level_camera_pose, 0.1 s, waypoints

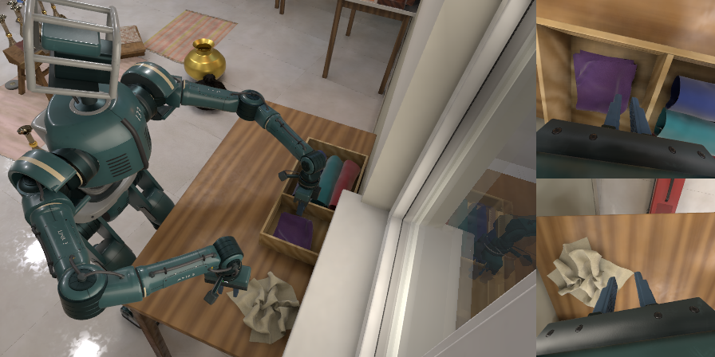R -47 984 433, -1 100 0, -98 -1 18, 31. L 178 1034 754, -6 99 -14, 39 15 91, 16. Base. Camera 1102, 5 76 65, 100 -6 0
R488746358499600500402499518031 L544759438494599486539515591016 B500500500

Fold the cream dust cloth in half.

L543753440492598481538520590016
